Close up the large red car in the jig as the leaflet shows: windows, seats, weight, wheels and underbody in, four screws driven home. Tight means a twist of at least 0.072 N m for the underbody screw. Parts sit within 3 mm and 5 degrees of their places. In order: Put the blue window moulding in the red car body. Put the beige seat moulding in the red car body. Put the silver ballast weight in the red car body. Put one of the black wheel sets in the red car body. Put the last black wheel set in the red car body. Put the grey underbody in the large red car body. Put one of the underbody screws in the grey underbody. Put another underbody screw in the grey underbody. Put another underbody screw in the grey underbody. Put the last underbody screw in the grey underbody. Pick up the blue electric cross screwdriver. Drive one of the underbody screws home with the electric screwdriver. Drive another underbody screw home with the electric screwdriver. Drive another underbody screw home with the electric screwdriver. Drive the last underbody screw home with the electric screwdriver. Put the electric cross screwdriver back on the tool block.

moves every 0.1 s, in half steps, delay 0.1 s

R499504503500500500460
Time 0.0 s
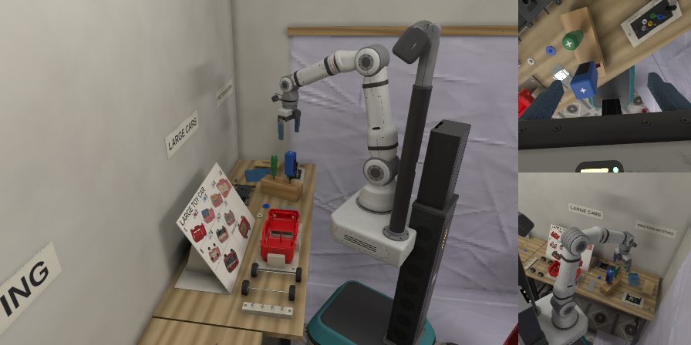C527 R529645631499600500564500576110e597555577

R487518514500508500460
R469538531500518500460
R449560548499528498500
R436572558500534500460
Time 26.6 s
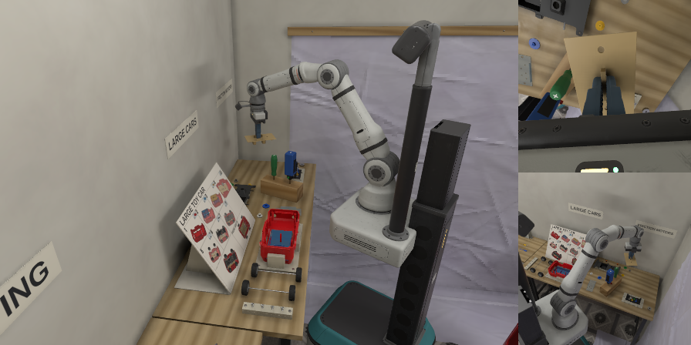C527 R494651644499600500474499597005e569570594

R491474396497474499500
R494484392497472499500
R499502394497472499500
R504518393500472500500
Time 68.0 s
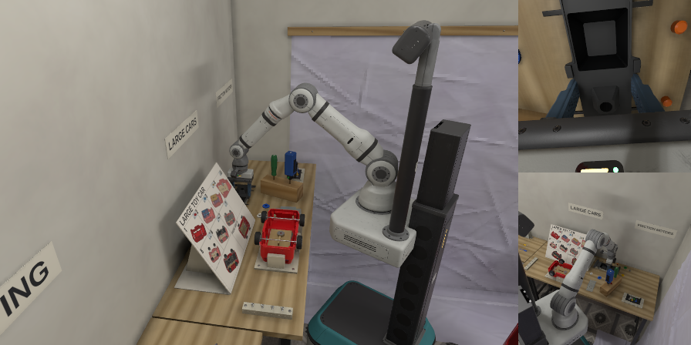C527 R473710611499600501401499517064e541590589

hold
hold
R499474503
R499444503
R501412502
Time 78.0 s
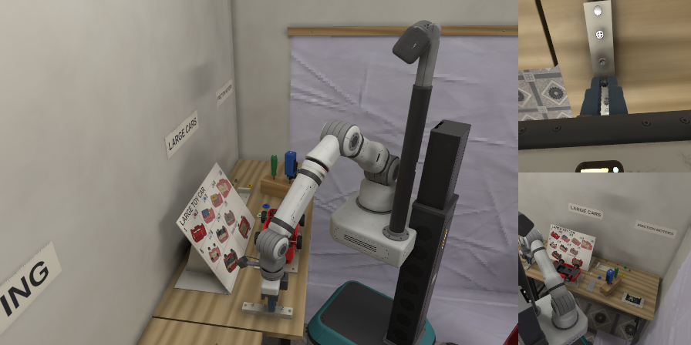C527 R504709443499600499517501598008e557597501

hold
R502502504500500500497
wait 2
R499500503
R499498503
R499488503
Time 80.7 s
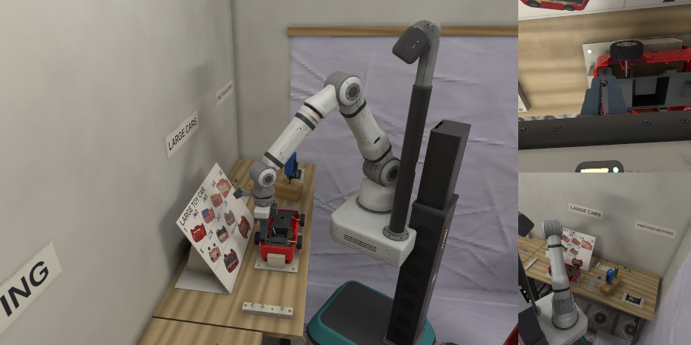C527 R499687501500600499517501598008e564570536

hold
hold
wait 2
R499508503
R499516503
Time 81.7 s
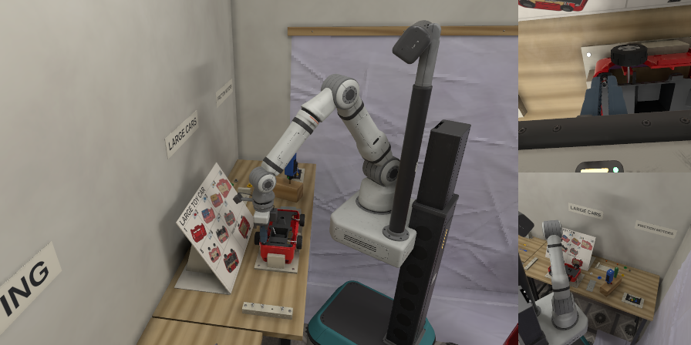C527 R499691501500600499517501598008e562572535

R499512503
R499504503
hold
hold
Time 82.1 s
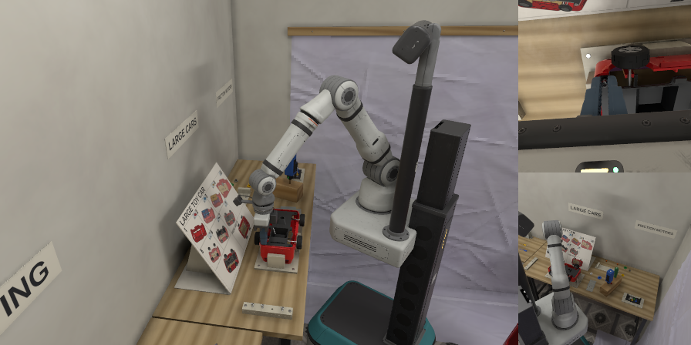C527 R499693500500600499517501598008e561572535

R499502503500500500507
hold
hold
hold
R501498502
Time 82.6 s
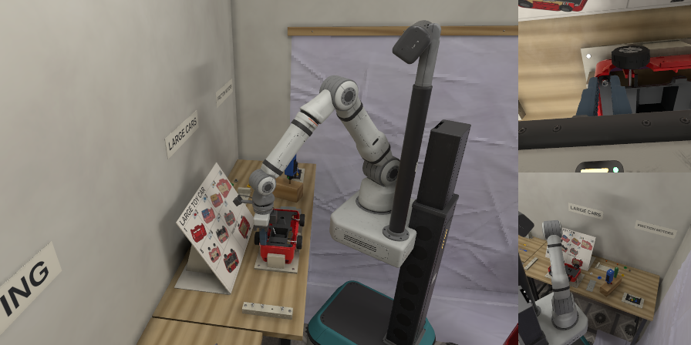C527 R498693500500600499517501598015e561572535

R502474499
R503452489500500500505
R510454460
R517474427
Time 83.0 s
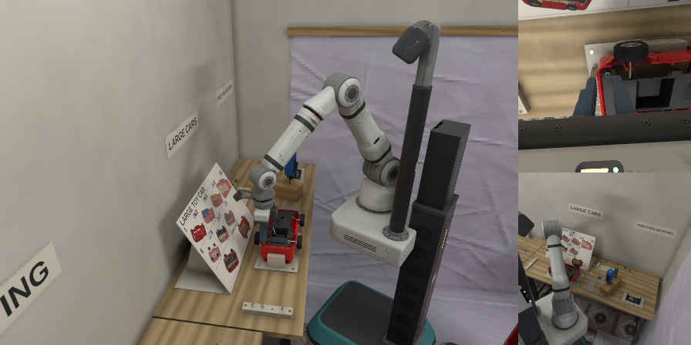C527 R499686499500600499517501598020e564570535

R521492404500500500500
R523498399
R523502399
R522502397
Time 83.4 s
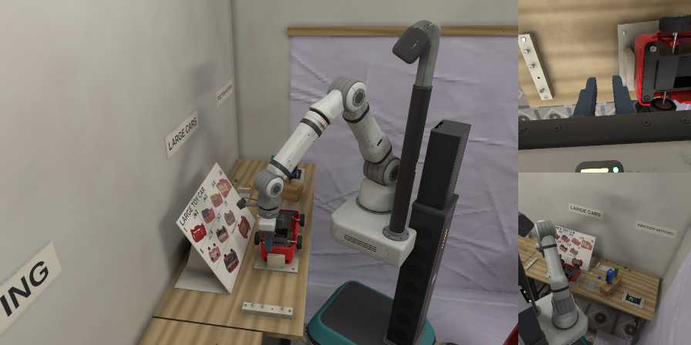C527 R504684479500600500517501598020e566572528

R523502399
R523502399
R524506401
R520512407
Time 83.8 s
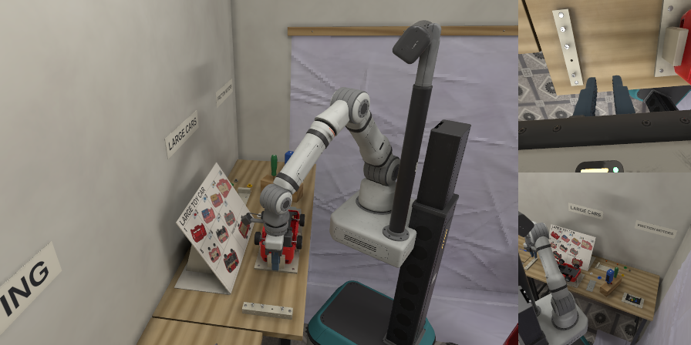C527 R508684457500600499517501598020e566577517

R517528427
R512544450498500501500
R506558474
R503562489
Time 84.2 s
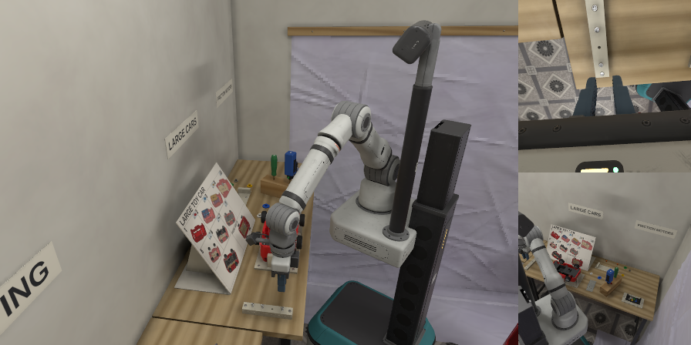C527 R511691443500600499517501598020e566585507

R502552499
R501536502
R500516504
R500506504
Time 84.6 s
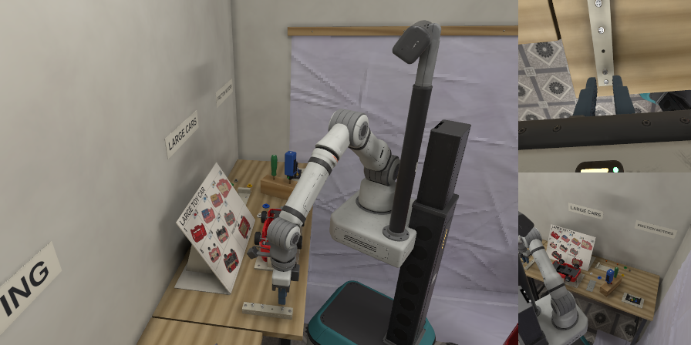C527 R512700442500600499517501598020e564589503

hold
hold
R499524503
R499544503
R499548503
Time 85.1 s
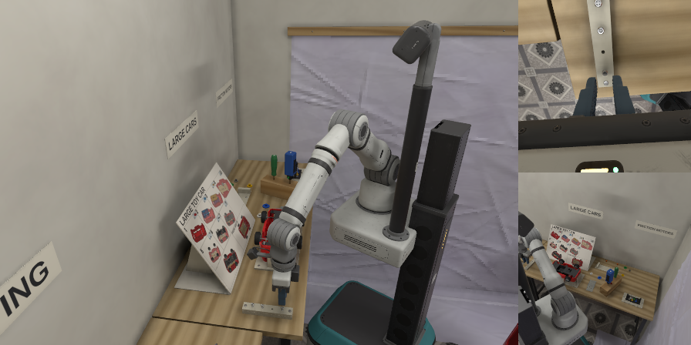C527 R512701442499600499517501598020e563590503

R499534503
R500518504
hold
hold
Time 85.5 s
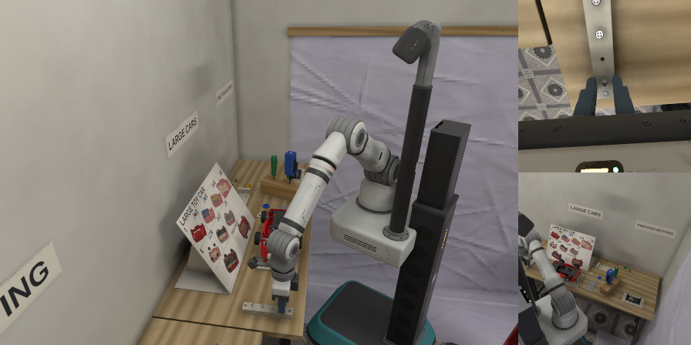C527 R511709442500600499517501598020e561594501

R502500504500500500492
R501502502
hold
R499500503500500500495
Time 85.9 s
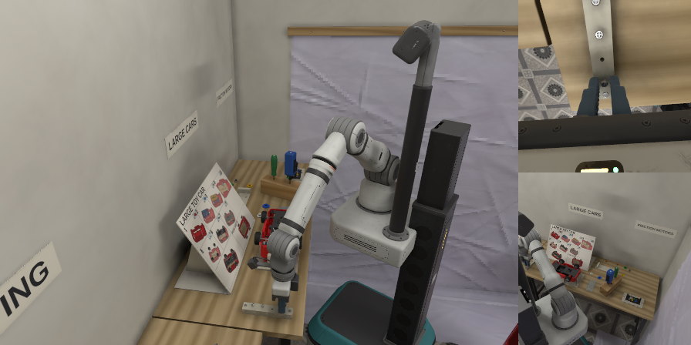C527 R511709442500600499517501598012e561594500

hold
R499500503500500500497
hold
R502502504500500500497
hold
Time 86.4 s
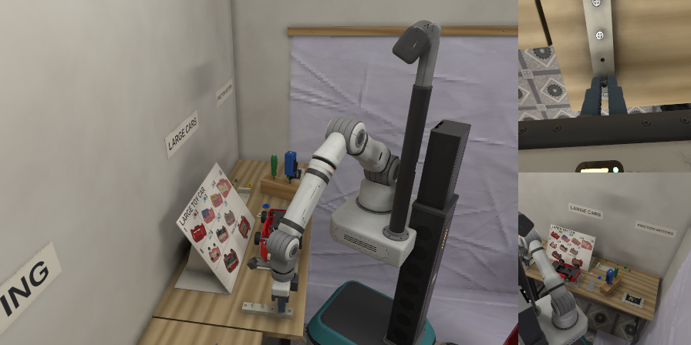C527 R511709442500600499517501598008e561594500

hold
R499500503
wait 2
R501488502
R501472502
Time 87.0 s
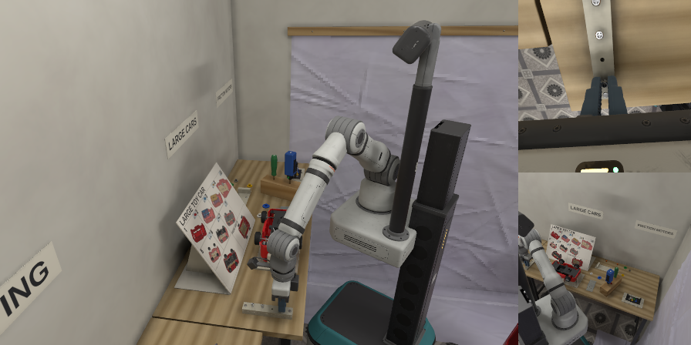C527 R511708442500600500517500598008e561594501

R499452503
R501438506
R502418517
R506406536
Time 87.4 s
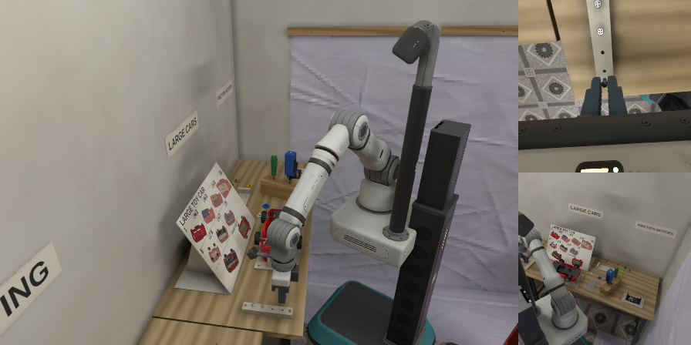C527 R512698442500600499517501598008e563590503

R510418565
R515444590
R519472606
R520490612
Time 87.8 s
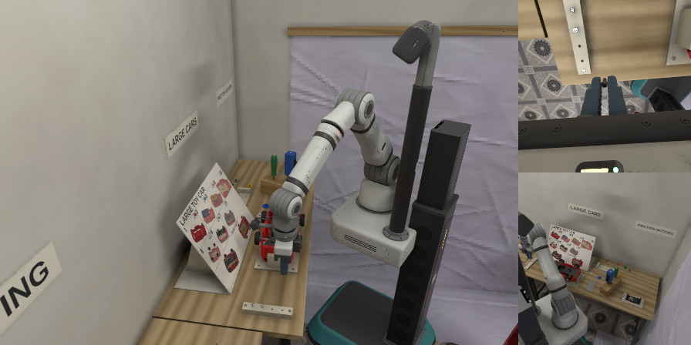C527 R514683456499600499517501598008e569577514

R520500617
R519500615
R519500615
R521502614
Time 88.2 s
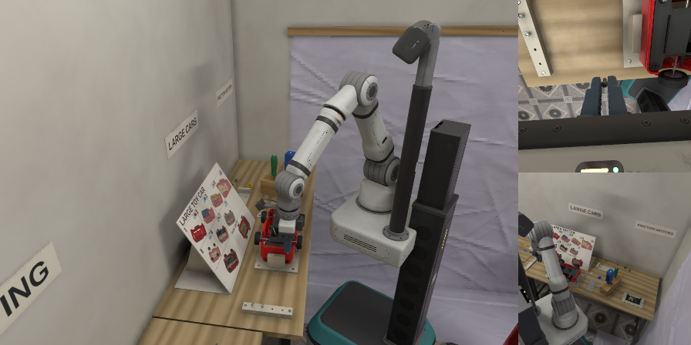C527 R518682479499600499517501598008e575567527

R520502617
R519502615
R519500615
R521502614500500500500
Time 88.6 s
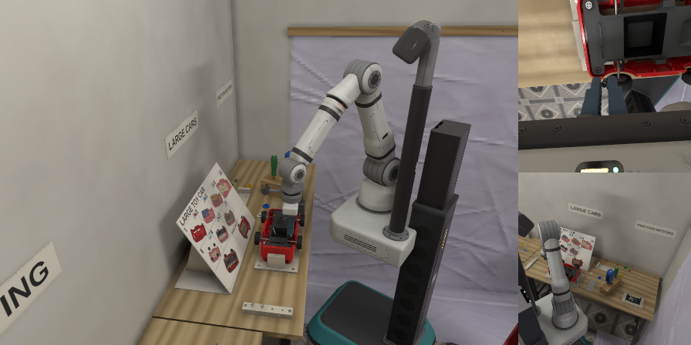C527 R522683502499600499517501598008e580561540

R519502615
R520502617
R519500615
R520500612
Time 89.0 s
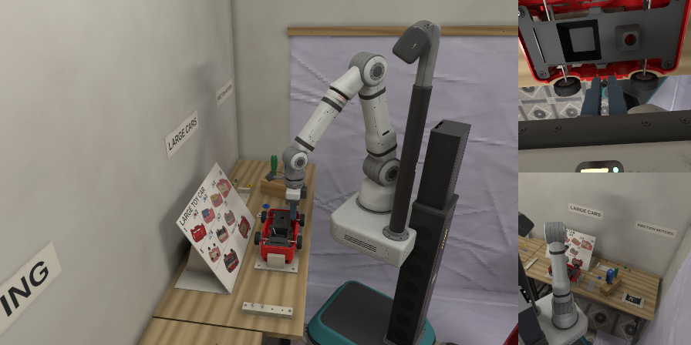C527 R526683526499600499517502598008e587557550

R517502602
R514506588
R508514561
R504524537
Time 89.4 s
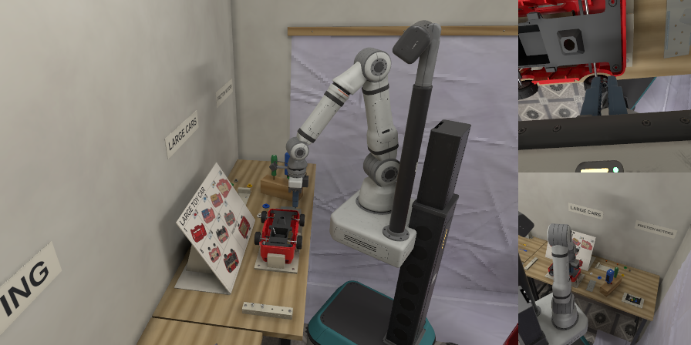C527 R530683545499600499518501598008e592555558

R500526516
R499524507499500498500
hold
hold
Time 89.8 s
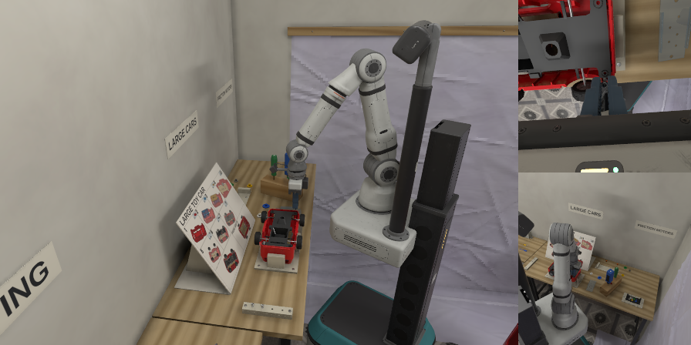C527 R530688548499600499517501598008e589556558

R501502502
hold
hold
hold
R499508503
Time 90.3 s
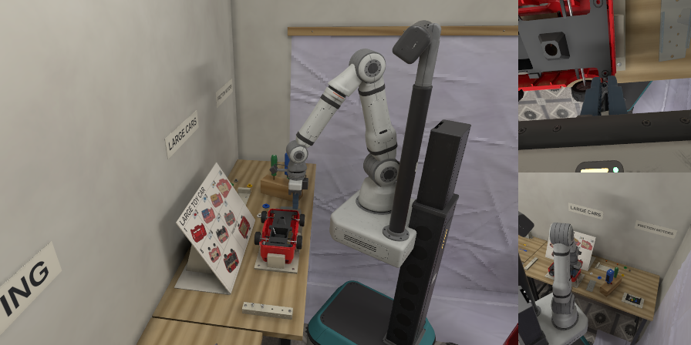C527 R530688548500600499517501598008e588556558

R497516504
R497520504
R499518503
R502512504
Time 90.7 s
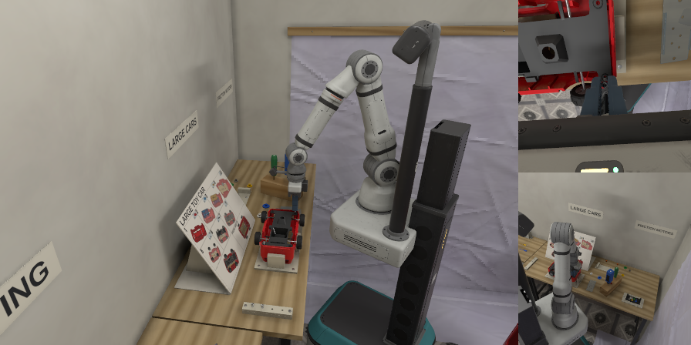C527 R529690548500600499517501598008e586557558

R501510502
R499510503
R499512503
hold
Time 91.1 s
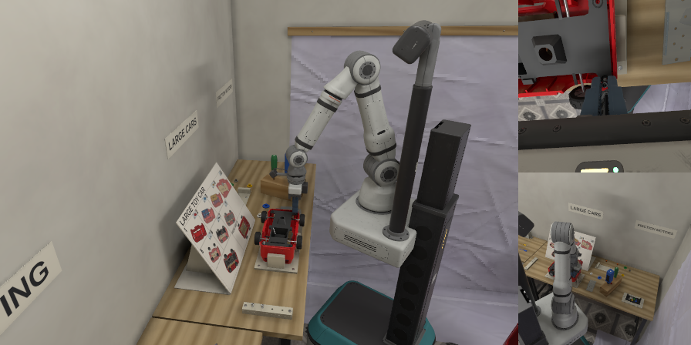C527 R530692548500600499517501598008e584557558

hold
hold
R499502503500500500507
hold
hold
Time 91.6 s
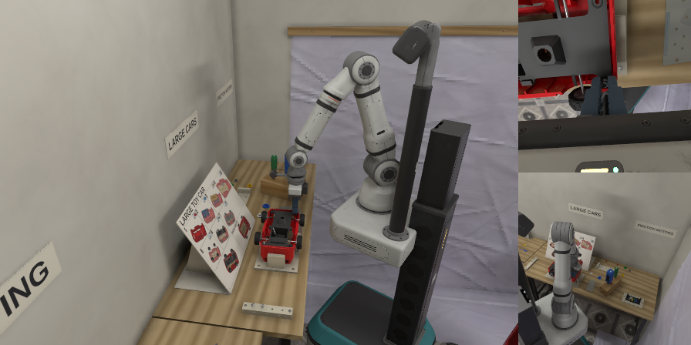C527 R530693548499600499518501598009e583558558

hold
R500486500
R498460496
R491450475500500500505
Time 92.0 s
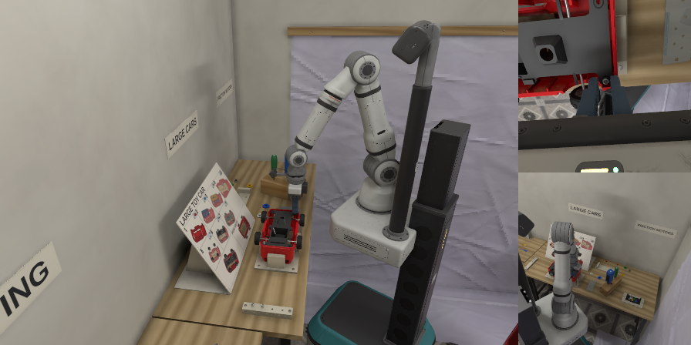C527 R529691547500600499518501598015e584557558

R480464442
R469486414
R464498401500500500500
R467502397
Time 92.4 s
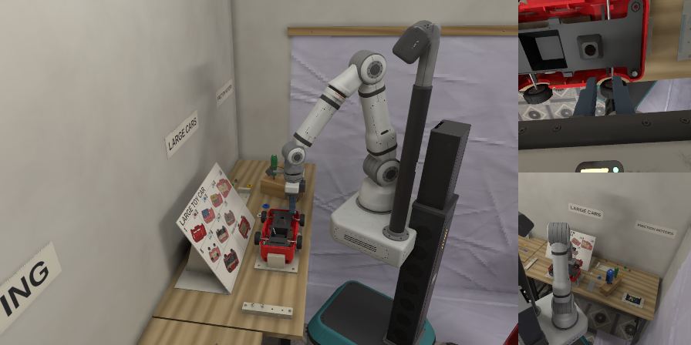C527 R525684534500600499518501598020e587556555

R467502397
R465504398
R464504396
R466502396
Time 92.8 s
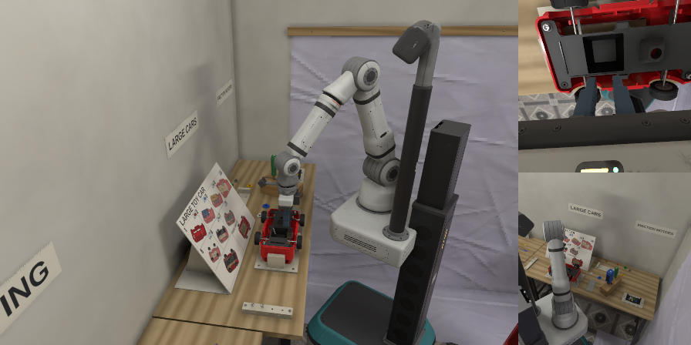C527 R518684512500600500518500598020e580560546

R466502396
R465502398
R465502398
R465502398
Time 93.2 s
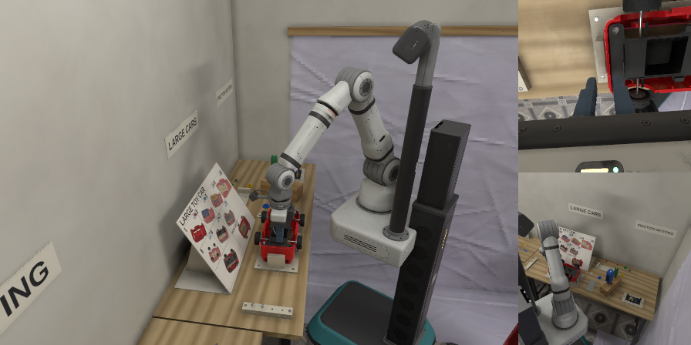C527 R511684490500600499518501598020e573566535

R465502398
R465502398
R467502397
R468504399
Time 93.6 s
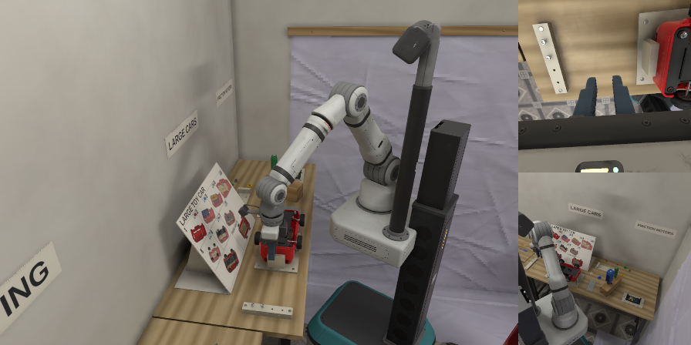C527 R504684468500600499518501598020e566574523

R468506404
R471518418
R479534436
R485552460
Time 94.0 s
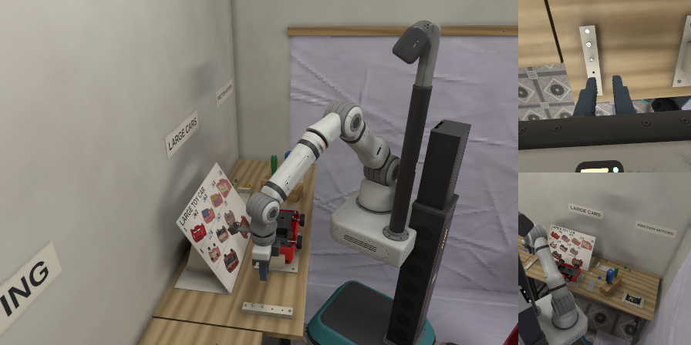C527 R498686449500600499517501598020e560586511

R491562480
R496560493
R500546500
R502528504
